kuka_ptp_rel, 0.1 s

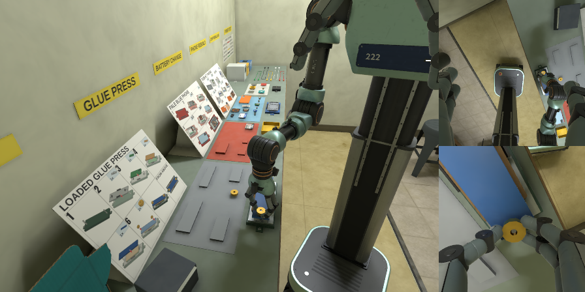R joints 2 0 93 0 -96 -86, 433 -242 63, 0 0 -100, 6 100 0, 21, tips 0 -19 145, 12 19 146, -12 19 147. L joints 105 -23 11 6 -115 115, 623 -15 591, 0 0 -100, 0 -100 0, 126, tips 0 75 145, 12 -74 147, -12 -74 147. Torso joints 870. Base. Camera 953 44 663, -65 -56 -51, -63 78 -5

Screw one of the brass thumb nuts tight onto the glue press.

R: PTP_REL {A1 -0.03, A2 0.20, A3 0.03, A4 0.48, A5 -0.08, A6 11.84}
R: GRIP(5.8)
L: PTP_REL {A1 0.03, A2 -0.01, A3 -0.06, A4 0.01, A5 0.03, A6 0.01}
